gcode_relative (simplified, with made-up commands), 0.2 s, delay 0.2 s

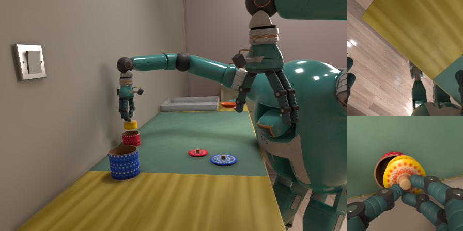R 547 -473 1014, 6 6 -100, 73 68 9, 1, tips 0 -11 145, 12 13 147, -12 2 144. L 452 229 1136, 0 0 -100, 0 -100 0, 126, tips 0 75 145, 12 -74 147, -12 -74 147. Base. Camera 895 648 1268, -45 -87 -22, -88 47 -6

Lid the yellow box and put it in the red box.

T1 G91 G1 X0.2 Y-2.1 Z-0.6 A0.0 B0.0 C0.0 S0.0
